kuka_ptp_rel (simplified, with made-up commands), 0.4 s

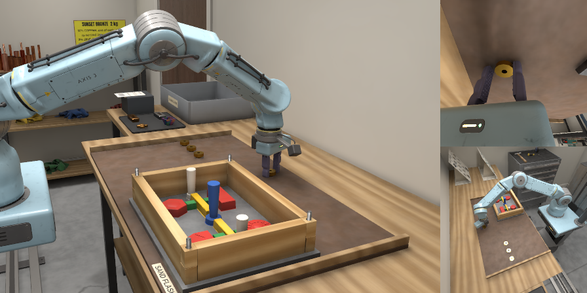R joints 20 63 27 67 -47 66 -122, 708 -77 24, 0 0 -100, -91 -42 0, 36. Torso joints 518. Base. Camera 161 -979 445, 39 86 -32, 91 -41 1

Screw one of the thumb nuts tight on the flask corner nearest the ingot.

PTP_REL {A1 0.28, A2 0.06, A3 0.26, A4 0.02, A5 0.11, A6 -0.11, A7 -0.57}
GRIP(19.4)
